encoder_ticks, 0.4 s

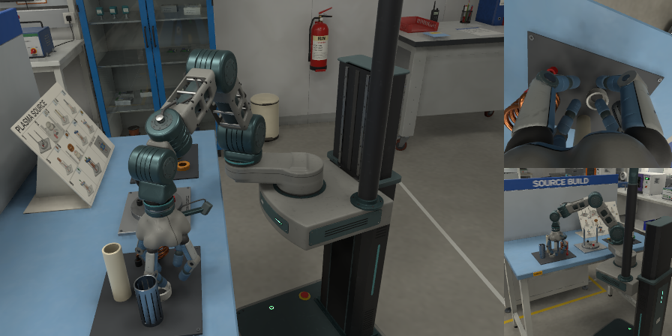R joints 30 -75 27 92 0 60 -2, 503 212 925, 0 0 -100, 69 72 0, 45, tips 0 -32 157, 32 0 157, 0 32 157, -32 0 157. Torso joints 568. Base. Camera 601 934 1552, -34 -81 -47, -92 40 -3
2388,1200,2360,3096,2052,2735,2028,45,0,-32,157,32,0,157,0,32,157,-32,0,157,568,0,0,2048

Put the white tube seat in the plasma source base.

2335,1263,2383,3044,2053,2765,2284,57,0,-38,157,38,0,157,0,38,157,-38,0,157,568,0,0,2048
